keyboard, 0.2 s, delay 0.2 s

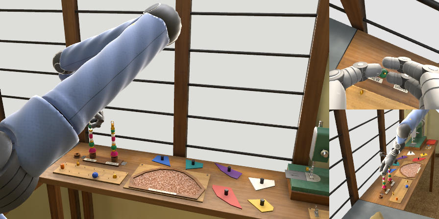R -330 525 1264, 10 86 51, 99 -13 2, 3, tips 0 -16 159, 15 6 160, -15 14 160. Camera 1493, 0 33 94, 100 -1 0

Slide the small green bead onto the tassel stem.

> x3
